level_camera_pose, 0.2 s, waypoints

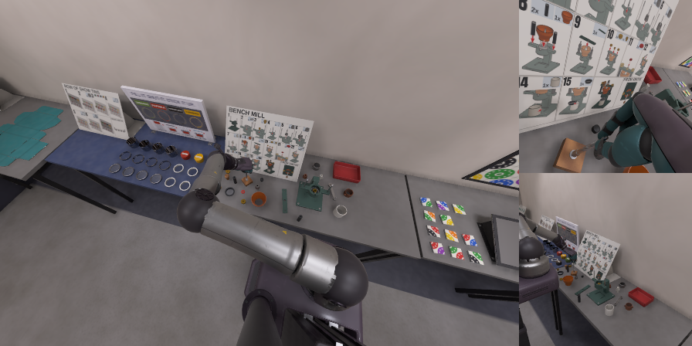R -72 790 496, 6 100 3, 89 -6 46, 0, tips 15 40 125, 16 55 126, 6 44 68, -10 40 60, -20 39 55. Base. Camera 1715, 0 85 52, 100 0 0
R482697374506600503589494546000t500500500i500500500m500500500r500500500l500500500 B500500500

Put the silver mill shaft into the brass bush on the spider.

Rt501511496i502489496m500500498r500500498l500500498
